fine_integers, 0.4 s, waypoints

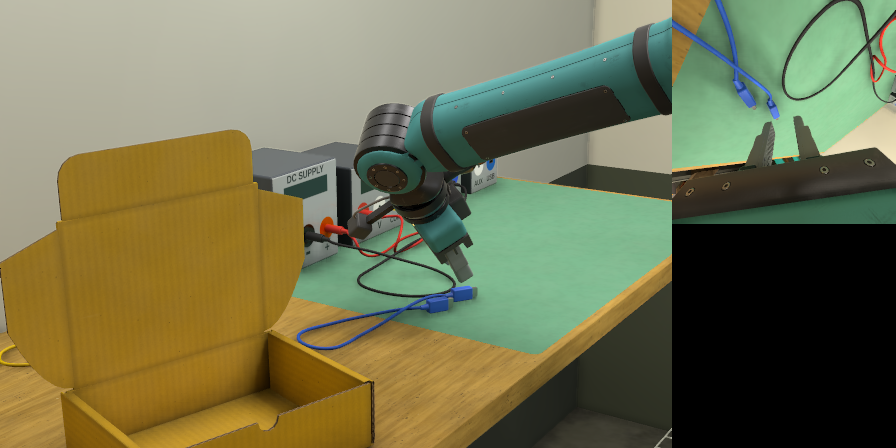R 473 -31 903, 9 -60 -79, 87 -33 35, 28. Base. Camera -362 971 1340, 70 -66 -28, -69 -72 -2
47282,-3111,90324,21458,13170,-3393,2774,0,0,0

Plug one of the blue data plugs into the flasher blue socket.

46401,-2563,89884,21737,12969,-3562,2774,-4,-1,0
